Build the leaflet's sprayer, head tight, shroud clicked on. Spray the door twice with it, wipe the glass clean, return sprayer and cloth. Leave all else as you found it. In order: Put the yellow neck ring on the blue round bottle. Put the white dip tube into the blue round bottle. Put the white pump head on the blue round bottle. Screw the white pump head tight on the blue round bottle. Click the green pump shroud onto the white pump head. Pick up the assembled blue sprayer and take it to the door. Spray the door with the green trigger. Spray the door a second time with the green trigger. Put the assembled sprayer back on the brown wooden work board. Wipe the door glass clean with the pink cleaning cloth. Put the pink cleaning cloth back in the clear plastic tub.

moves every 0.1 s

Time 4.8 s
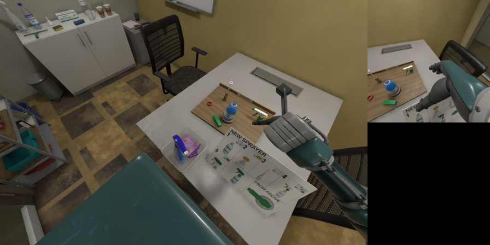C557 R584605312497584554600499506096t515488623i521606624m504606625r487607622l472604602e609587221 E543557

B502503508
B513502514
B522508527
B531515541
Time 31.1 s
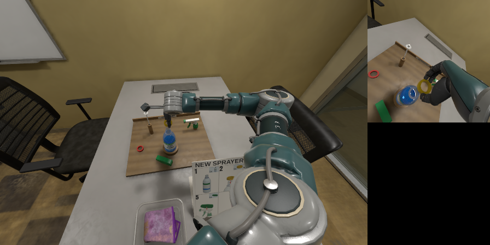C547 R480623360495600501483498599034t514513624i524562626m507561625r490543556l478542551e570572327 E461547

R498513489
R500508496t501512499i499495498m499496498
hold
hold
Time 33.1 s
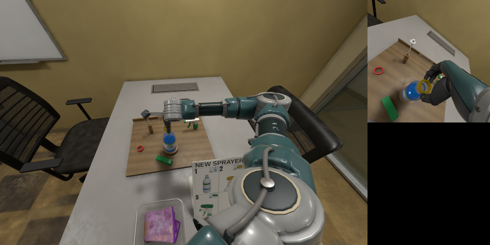C547 R479629357493600498484500599034t514513624i525563625m506561625r490543556l478542551e570574327 E461547

R501508500
R501510499
R500513498t501515498i499494498m500496499
R499513498t501516498i498493498m500495499
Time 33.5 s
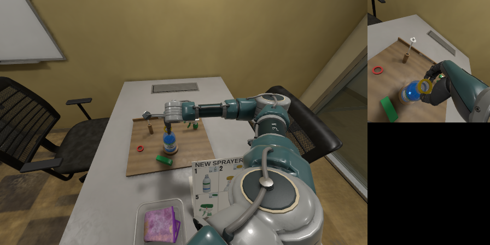C547 R479632358493600499484500599034t514513624i525563625m506561624r490543556l478542551e569575327 E461547

R499511498t501516498i498491498
R499508497m500494498
hold
Rt501510499i499492498m500495498
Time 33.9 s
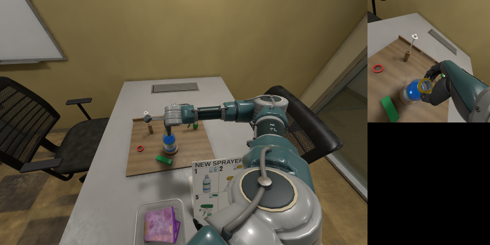C547 R479635358493600498484501599034t514514624i524564626m506561626r490543556l478542551e569576327 E461547

hold
Rt501511499i498491498
Rt501510499i498492498
Rt501505500i499496499m500498499
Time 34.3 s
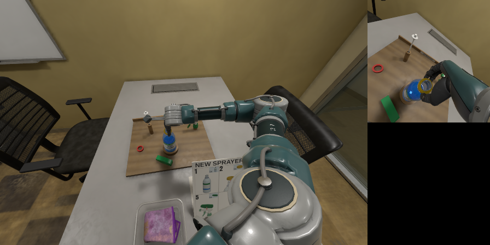C547 R479635358493600498484501599034t514513624i524563626m506561626r490543556l478542551e569576327 E461547

R500499499t500501500i501500500m500499500
Rt500499500i501501500m500501500
Rt500499500i500502500m500502500
R500499498t500498500i500502500m500502500
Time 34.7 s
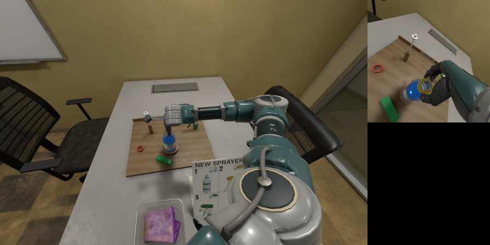C547 R479635358493600498484501599037t514512624i525565626m506563626r490543556l478542551e569576327 E461547

Rt500497500i500503500m500503500
R500495498t500493500i500512499m500513499r500498504l500498503e502493501
R500488499t501496500i499513499m500515499r500499503l500499503e502492501
R499478499t501500500r500498507l501498506
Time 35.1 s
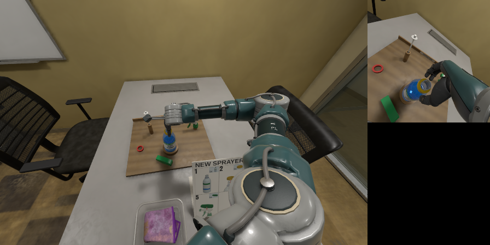C547 R479633358493600499484500599053t514507624i525575625m506574625r490542558l478541553e569574327 E461547

R500472498t501504500r500500504l501499503
R500473499t500505500r500500504
R500481499t500506500r500500502l500500502
R500491498r500500502
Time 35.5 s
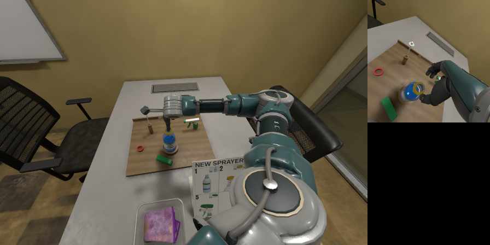C547 R479624358493600498484500599053t515511624i524579625m506579625r490541563l478540556e570571327 E461547

R499496499r500500502
Rr500500502l500500502
Rr500499501
Rr500499501
R499498499t500502500i500498500m500498500l501499501
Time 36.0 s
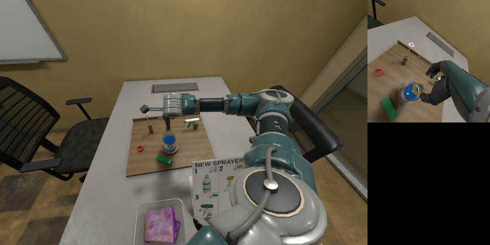C547 R479623358493600498484500599050t515514624i524579625m506579625r490541565l478540559e570571327 E461547

R491494506502502501500t500504500i499498500l501499500
R480490515504505502500t500502500
R465487527506509503500t500503500i500498500m500499500
R454487537506513504500t500500501i500499500e449509518
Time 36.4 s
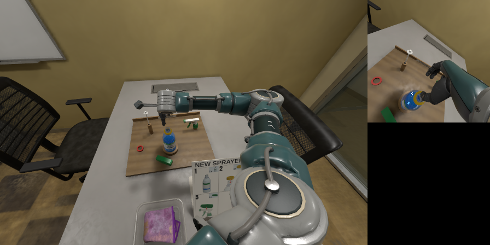C547 R474620362491600502488497599046t515516624i523578625m506578625r490540566l479539559e562573331 E461547

R447492543504516503500t500499500e437508518
R447501544500517502500t500499500
R452510540497516501500
R460513534495513500500
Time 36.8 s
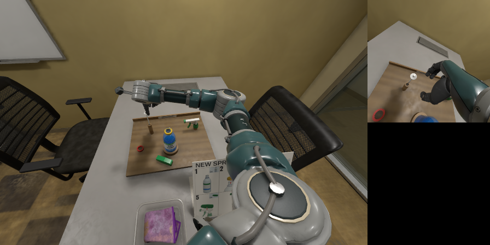C547 R452620381489599506513496599046t515516624i523577625m506577625r490540566l479539559e536577336 E461547

R474511522496509500500
R487506511498505500500
R496502503
R499500500
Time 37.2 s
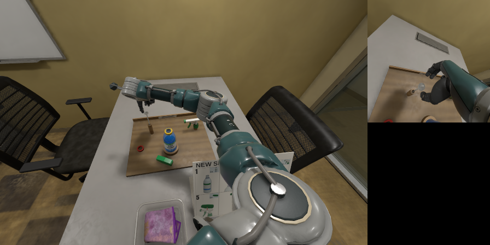C547 R444623388490599502521500598046t515516624i523577625m506577625r490540566l479539559e524578335 E461547

hold
hold
hold
R500504498
R501509497
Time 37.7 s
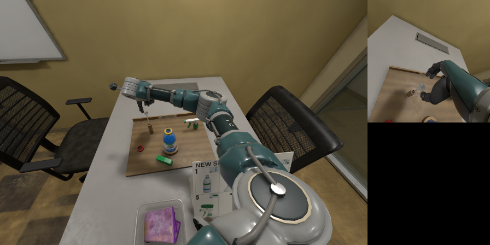C547 R444624388489599502521500598046t515516624i523577625m506577625r490540566l479539559e524578335 E461547

R501515497
R501517498
R500517498e497504499
R499513498
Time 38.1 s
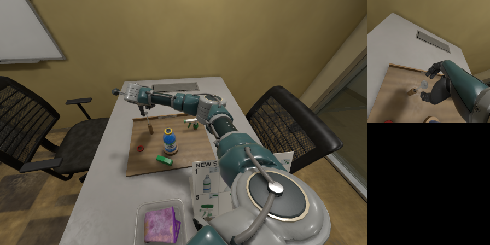C547 R445631387490599502521500598046t515516624i523577625m506577625r490540566l479539559e524581335 E461547

R499507498
R500504498
hold
hold
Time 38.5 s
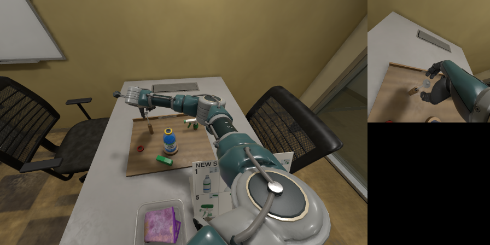C547 R444633387489599502521500598046t515516624i523577625m506577625r490540566l479539559e524582334 E461547

hold
Rt500505500i500496500m500495500
hold
Rt500505500i500496500m500495500
Rt500504500i500496500m500495500
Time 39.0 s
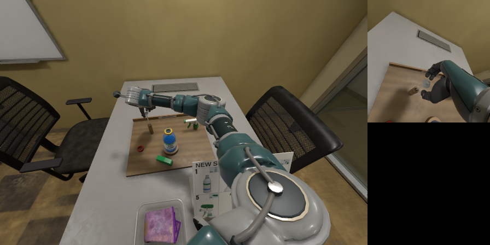C547 R444633387489599502521500598037t515521624i523573625m506572625r490540566l479539559e524582334 E461547

Rt500504500i500496500m500495500
Rt500504500i500496500m500495500
Rt500504500i500496500m500495500
Rt500504500i500496500m500495500
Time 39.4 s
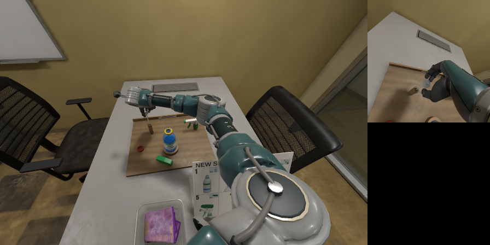C547 R444633387489599502521500598027t515525624i523568625m506567625r490540566l479539559e524582334 E461547

Rt500504500i500496500m500495500
Rt500505500i500496500m500495500
Rt500502500i500496500m500495500
Rt500501500i500501500m500499500
Rt500506499i500499500m500498499r500500499
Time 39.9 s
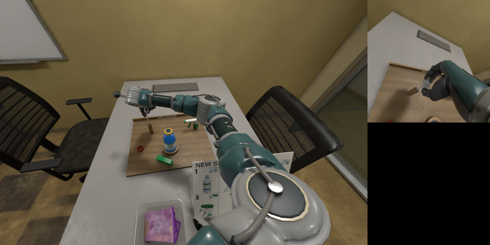C547 R444633387489599502521500598021t515527625i524565625m506562626r490540566l479539559e524582334 E461547

Rt500510497i500498499m500498498r500500497l500500498
Rt500509498m500497498l501500497
Rt500508498i499495499m500495498r500500497
Rr500500497l501501497
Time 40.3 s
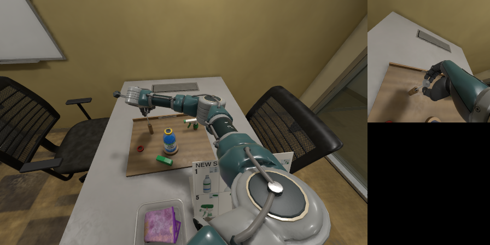C547 R444633387489599502521500598019t515529624i524565625m506562625r490540563l479539557e524582334 E461547

hold
Rr500500497l500500498
Rr500501497l500500498
R500494498
R500487498
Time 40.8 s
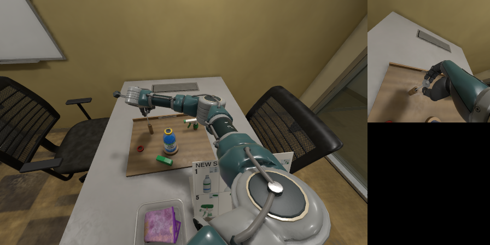C547 R444633387489599502521500598019t515529624i524564626m506562625r490541559l479540553e524582334 E461547

R500473499t501508498r500501499l500501499
R500462499
R499452499500500499500
R500448498e497476505
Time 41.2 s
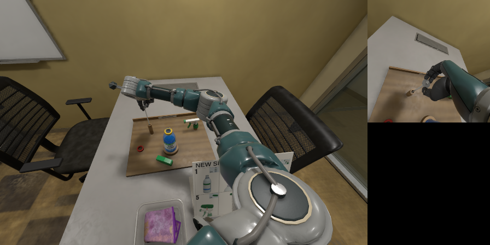C547 R444622387489599503521500598019t515529624i524564626m506561625r490541558l479540553e524577336 E461547

R504445494
R511445489500499500500
R520445480500498500500
R528447473500497500500
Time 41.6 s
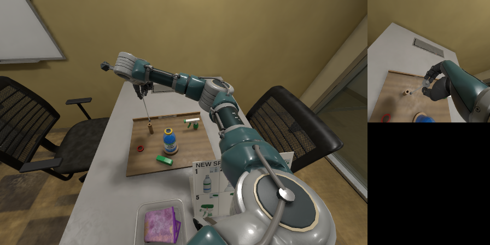C547 R448597384490599502520500598019t516529624i524564626m506561625r490542558l479541553e528567337 E461547

R534451468500496500500
R538456465499495500500e536482499
R542466461499495499500
R545477457499494499500
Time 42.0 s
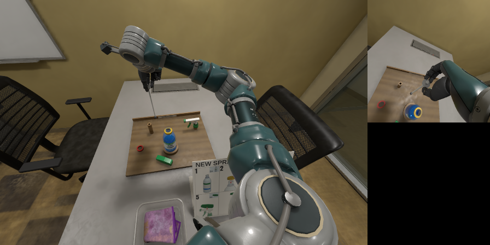C547 R463579371489599502514500599019t516529624i524564626m506561625r490542558l479541553e542560337 E461547

R543491458499494500500
R538502463499495500500
R526507474499497499500
R514505485
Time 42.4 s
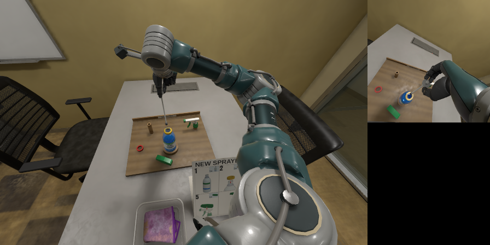C547 R478577357489599501507499600019t516529624i524564626m506561625r490542558l479541553e558561334 E461547

R505503493
hold
hold
hold
hold
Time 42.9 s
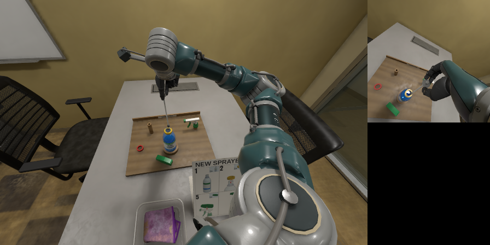C547 R480578355490599501507500600019t516529624i524564626m506561625r490542558l479541553e560561333 E461547

R500503497500499501500
R501507497
R502512496501500501500
R501516497
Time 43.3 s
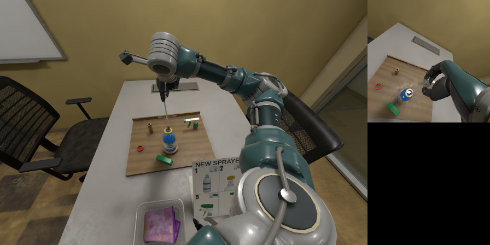C547 R480581355488599501506500600019t516529624i524564626m506561625r490542558l479541553e561562332 E461547

R500522497500500501500
R500526498500500501500
R500534498t500504499i500498499m500499500r499501499l500501500
R500539499t499500500r499501500
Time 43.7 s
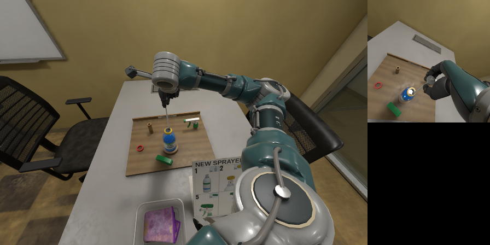C547 R480589355487599501507500600008t516536623i523560625m506558624r490542558l479541553e565565331 E461547

R500544498t499500500l500500501
R500544498t499499502i501499501m500497501r500498509l501498507
R500541498t500500502
R499537498t500501501i500498501m500497501e506508496
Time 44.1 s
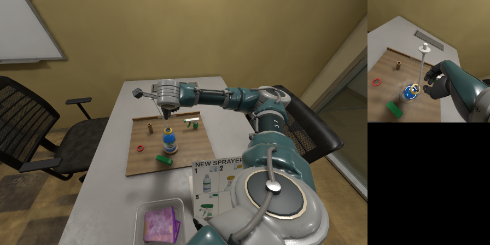C547 R480609355488599501506500600007t515535624i524560625m506556625r490540564l479539558e567571329 E461547

R499531498t500504500i500496500m500495500r500500502e505506497
R500525499t500505500i500495500m500495500e503503498
R500514499i500495500e503504498
Rt500504500i500495500e502501499
